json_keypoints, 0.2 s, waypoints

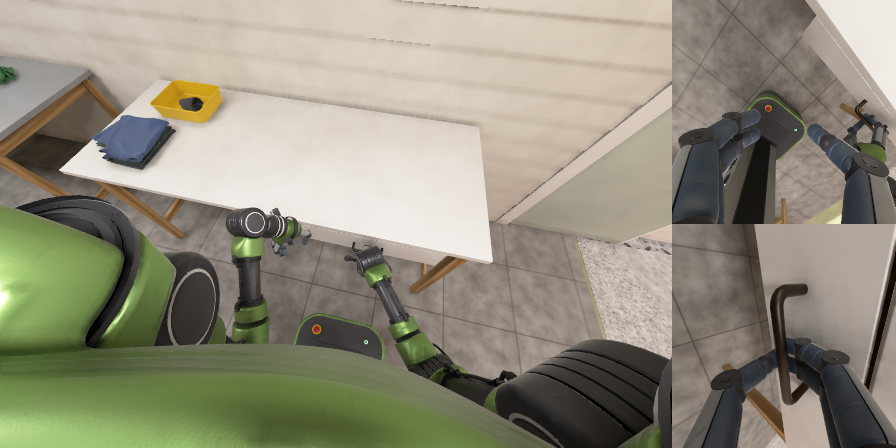R 465 -35 701, 72 0 -70, 70 0 72, 0, tips 0 -5 143, 12 1 144, -12 1 144. L 352 217 892, 3 -4 -100, 60 -80 5, 52, tips 0 35 146, 12 -34 147, -12 -34 147. Base. Camera 96 15 1583, 47 11 -88, 22 -97 0
{"right": {"points": [379.4, -35.5, 785.1, 458.5, -35.4, 694.3, 472.4, -35.4, 708.6], "thumb": [0.0, -4.5, 143.2], "index": [11.5, 0.8, 144.3], "middle": [-11.5, 0.9, 144.2]}, "left": {"points": [348.1, 221.7, 1011.9, 373.7, 188.0, 894.1, 330.7, 245.3, 890.2], "thumb": [0.0, 35.0, 145.5], "index": [11.5, -34.0, 146.7], "middle": [-11.5, -33.8, 147.1]}, "base": [0.0, 0.0, 0.000]}

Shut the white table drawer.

{"right": {"points": [381.6, -35.0, 786.0, 460.5, -34.9, 695.0, 474.6, -34.9, 709.6], "thumb": [0.0, 11.8, 134.3], "index": [11.5, -8.6, 139.2], "middle": [-11.5, -8.6, 139.1]}, "left": {"points": [348.0, 221.9, 1012.0, 373.8, 188.1, 894.1, 330.7, 245.6, 890.2], "thumb": [0.0, 35.2, 145.5], "index": [11.5, -34.1, 146.6], "middle": [-11.5, -33.9, 147.0]}, "base": [-0.1, 0.0, 0.000]}
